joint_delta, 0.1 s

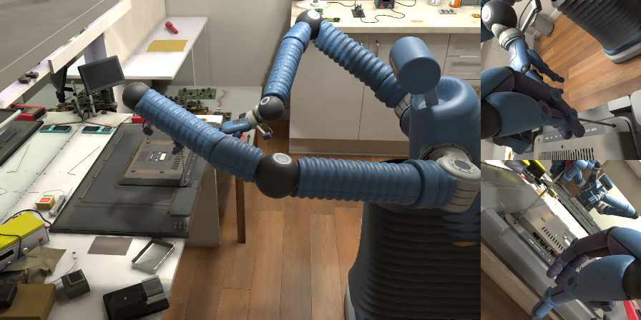R joints 141 31 -118 120 48 -63 98, 766 -14 86, 34 4 -94, 93 13 34, 35, tips 15 17 144, 24 66 142, 7 66 142, -8 32 70. L joints 121 21 -87 53 134 -109 -111, 906 109 177, 10 -16 -98, 88 48 1, 0, tips 16 -50 142, 24 -36 140, 6 -46 142, -9 -36 58. Torso joints 118. Camera 533 1428 952, 10 -85 -52, -99 -10 -3

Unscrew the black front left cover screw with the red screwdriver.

Rt500500500m500500500r500500500 L498502501504499502501500t500477492i494509495m499522488r500500501
